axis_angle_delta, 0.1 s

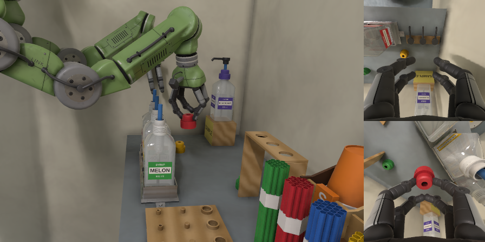R 570 -94 958, 21 16 -97, -64 77 -1, 28, tips 19 -22 146, 18 23 146, -18 6 141, -18 -6 141. L 566 238 976, 20 -5 -98, 23 97 0, 36, tips 18 26 147, 18 -26 146, -18 -26 146, -18 26 146. Base. Camera 231 -826 1156, 38 89 -27, 92 -38 5

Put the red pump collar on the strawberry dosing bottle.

right position: -1.6 4.5 4.5; rotation: 0.09 0.09 -0.99 4.5; gripper: 1.4; thumb: 0.0 1.8 -0.6; index: 0.0 -2.6 -1.0; middle: 0.0 -0.7 -0.3; ring: 0.0 0.7 -0.3
left position: 0.0 0.0 0.0; gripper: 3.6; thumb: 0.0 0.0 0.0; index: 0.0 -0.1 0.0; middle: 0.0 0.0 0.0; ring: 0.0 0.0 0.0
base: 0.0 0.0 0.0
